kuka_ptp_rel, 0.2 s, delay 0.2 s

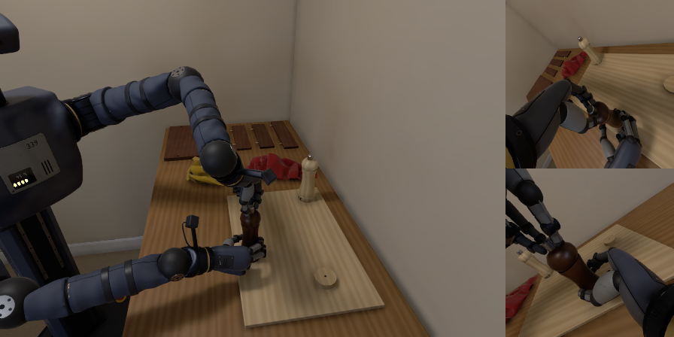R joints 50 -2 -63 60 -122 18 -120, 613 239 934, -10 93 -36, 99 11 1, 39, tips 16 17 124, 25 71 125, 7 73 125, -10 43 56, -22 42 51. L joints 110 21 -119 71 90 -104 137, 610 242 1045, 0 1 -100, 8 -100 0, 22, tips 15 -28 124, 23 -66 125, 7 -65 125, -10 -40 66, -21 -39 60. Torso joints 703. Base. Camera 929 -285 1537, -43 74 -52, 86 50 -1

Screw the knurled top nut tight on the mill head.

R: GRIP(24.4)
L: GRIP(10.6)
L: SET_thumb({thumb_x 0.0, thumb_y -1.1, thumb_z 0.0})
L: SET_index({index_x 0.0, index_y 2.8, index_z 0.1})
L: SET_middle({middle_x 0.0, middle_y 2.4, middle_z 0.0})
